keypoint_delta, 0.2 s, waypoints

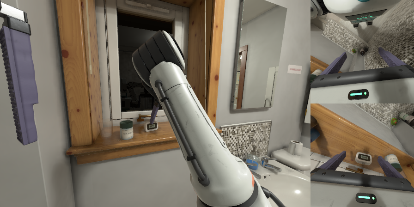R 37 172 600, -28 88 38, -81 0 -59, 128. L -184 48 54, 0 100 0, -48 0 -88, 128. Camera 266, 0 13 99, 100 0 0

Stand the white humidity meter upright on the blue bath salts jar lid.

R451499522523498493502498527 L500500500
